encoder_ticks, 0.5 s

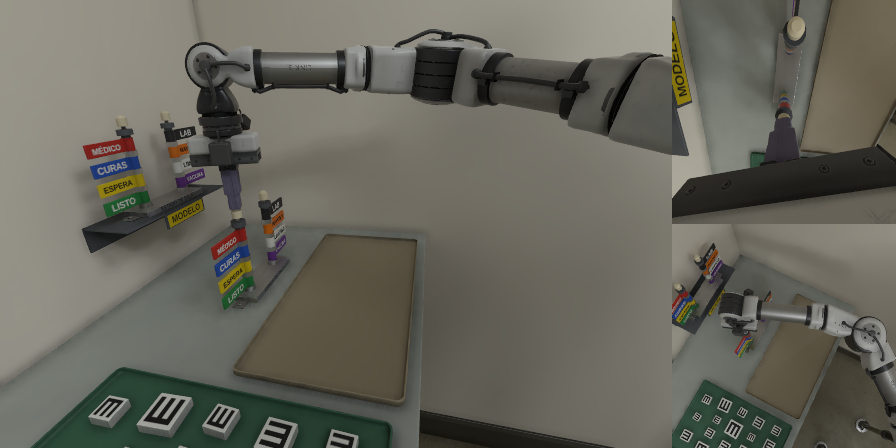R joints 9 100 -91 66 -81 93 91, 821 260 199, 1 0 -100, -56 -83 -1, 0. Torso joints 657. Camera 256 467 381, 73 -57 -38, -63 -78 -5
2155,3181,1012,2803,1125,3101,3086,0,657

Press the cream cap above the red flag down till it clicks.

2156,3188,1015,2802,1133,3110,3086,0,656
